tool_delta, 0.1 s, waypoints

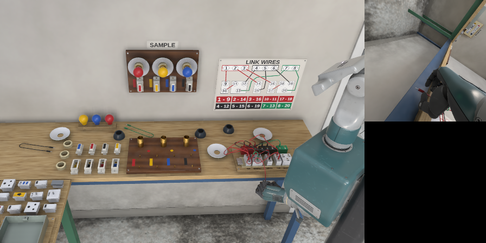R 411 1111 953, -10 21 97, -97 19 -14, 7, tips 17 31 106, 18 64 108, 6 43 74, -10 40 66, -21 39 59. Base. Camera 1916, 2 63 78, 100 -3 0

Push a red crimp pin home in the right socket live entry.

R502500515503499499501t499499500i500500500m500500499r500500500l500500500 B500501500
